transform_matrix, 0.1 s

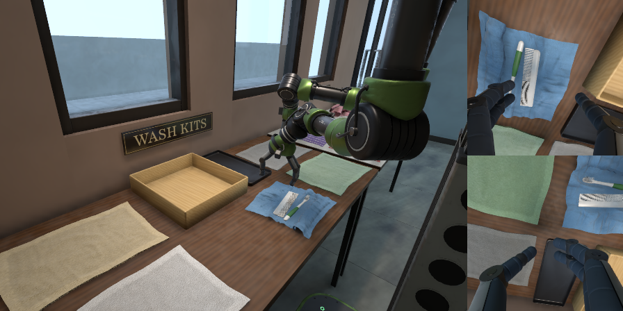R 458 -180 177, 0 0 -100, -28 96 0, 26, tips 0 -22 145, 12 21 147, -12 21 146. L 370 26 116, 3 1 -100, 97 25 3, 95, tips 0 57 146, 12 -55 147, -12 -55 147. Base. Camera -16 749 546, 58 -71 -41, -76 -64 4
right matrix: -0.959 -0.283 -0.003 0.458 -0.283 0.959 0.003 -0.180 0.002 0.004 -1.000 0.177; gripper: 0.026; thumb: 0.000 -0.022 0.145; index: 0.012 0.021 0.147; middle: -0.012 0.021 0.146
left matrix: -0.253 0.967 0.028 0.370 0.967 0.253 0.010 0.026 0.003 0.030 -1.000 0.116; gripper: 0.095; thumb: 0.000 0.057 0.146; index: 0.012 -0.055 0.147; middle: -0.012 -0.055 0.147
base: 0.000 0.000 0.000

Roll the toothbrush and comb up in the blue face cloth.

right matrix: -0.980 -0.198 -0.003 0.458 -0.198 0.980 0.004 -0.175 0.003 0.004 -1.000 0.168; thumb: 0.000 -0.022 0.146; index: 0.012 0.020 0.147
left matrix: -0.401 0.916 0.025 0.373 0.916 0.401 0.015 0.034 0.003 0.029 -1.000 0.113; gripper: 0.075; thumb: 0.000 0.045 0.146; index: 0.012 -0.044 0.147; middle: -0.012 -0.044 0.147
